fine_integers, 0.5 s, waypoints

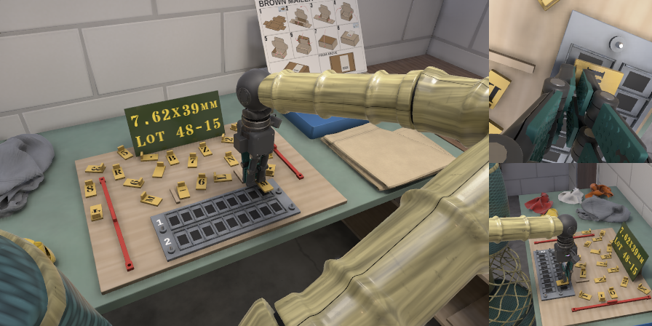R 662 -191 69, 0 -1 -100, -75 -67 1, 5. Base. Camera -9 -295 632, 78 15 -61, 21 -98 2
66170,-19071,6926,28571,-12788,34,483,0,0,0

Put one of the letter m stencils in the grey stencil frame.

66083,-18433,6450,28224,-13686,-40,0,16,0,4
